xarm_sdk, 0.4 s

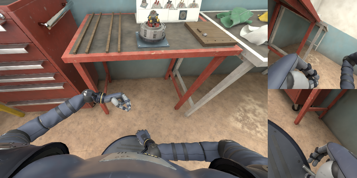R 235 -31 296, 0 0 -100, 85 53 -1, 23, tips 15 28 124, 24 66 125, 6 66 125, -10 40 66, -22 39 60. L 334 55 593, -57 -74 -35, -75 64 -15, 0, tips 15 -41 124, 24 -50 125, 6 -50 125, -10 -41 60, -21 -40 55. Base. Camera 122 6 1075, 58 5 -82, 8 -100 0
right.set_servo_cartesian([234.9, -31.3, 295.8, -179.7, 0.1, 122.1])
right.set_gripper_position(207)
right.move_thumb(14.6, 28.0, 124.1)
right.move_index(23.9, 66.4, 125.4)
right.move_middle(6.2, 66.2, 125.0)
right.move_ring(-9.7, 40.2, 66.1)
right.move_little(-21.6, 39.2, 59.7)
left.set_servo_cartesian([334.0, 55.3, 592.9, -156.4, -67.5, -152.6])
left.set_gripper_position(0)
left.move_thumb(15.0, -40.9, 124.3)
left.move_index(23.6, -49.7, 125.3)
left.move_middle(6.3, -49.7, 125.4)
left.move_ring(-9.6, -40.6, 60.5)
left.move_little(-21.3, -40.0, 54.8)
base.move(0.0, 0.0, 0.0)

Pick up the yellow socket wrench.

right.set_servo_cartesian([236.9, -32.1, 280.3, -179.8, 0.1, 122.1])
right.set_gripper_position(209)
right.move_thumb(14.7, 27.7, 124.1)
right.move_index(24.0, 66.6, 125.4)
right.move_middle(6.2, 66.1, 125.3)
right.move_ring(-9.8, 40.2, 66.2)
right.move_little(-20.6, 39.2, 59.0)
left.set_gripper_position(3)
left.move_thumb(15.9, -44.6, 123.0)
left.move_index(23.5, -47.9, 125.0)
left.move_middle(6.2, -48.1, 124.8)
left.move_ring(-9.7, -40.8, 60.4)
left.move_little(-21.0, -39.5, 55.1)
